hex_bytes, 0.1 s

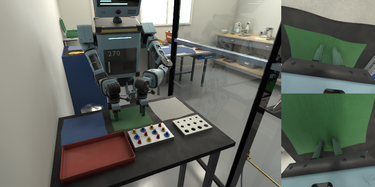R -168 616 879, 0 100 0, 30 0 -96, 29. L 2 616 932, 0 100 0, 30 0 -95, 29. Base. Camera 629, -1 45 89, 100 2 0

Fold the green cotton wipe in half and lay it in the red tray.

800800800800800800C30800800800800800800C22800800800
